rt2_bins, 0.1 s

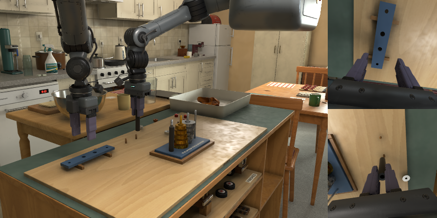R 488 10 122, 1 0 -100, 100 -1 1, 17. L 480 286 114, 0 0 -100, -100 2 0, 62. Base. Camera -235 882 425, 55 -80 -25, -82 -57 1

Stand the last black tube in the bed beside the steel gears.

0 116 122 138 128 128 128 236 130 123 120 128 128 128 87 128 128 128
